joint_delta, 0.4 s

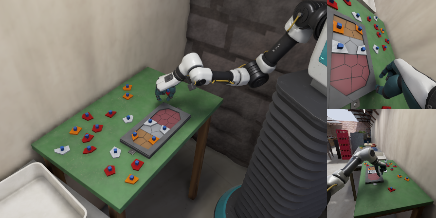R joints 9 20 99 0 -73 12, 478 -404 926, -5 -22 -97, 97 -23 1, 11, tips 15 28 124, 15 65 126, 7 44 74, -10 40 67, -21 39 59. Torso joints 448. Base. Camera 902 539 1726, -31 -70 -64, -92 38 3

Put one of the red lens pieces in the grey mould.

R466566485440450661501t500500500i500500500m500500500r500500500l500500500 B500500500
